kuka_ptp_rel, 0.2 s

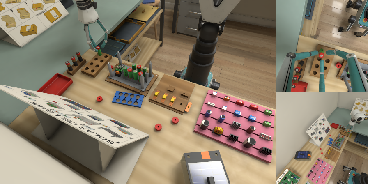R joints 87 91 -75 125 93 -95 -41, 432 -473 890, 0 0 -100, 25 97 0, 28, tips 0 -20 200, 18 10 200, -18 10 200. Torso joints 263. Base. Camera 939 54 1409, -52 -32 -79, -45 89 -7

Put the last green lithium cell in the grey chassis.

PTP_REL {A1 -0.08, A2 -0.01, A3 -0.02, A4 -0.02, A5 -0.05, A6 0.08, A7 -0.02}
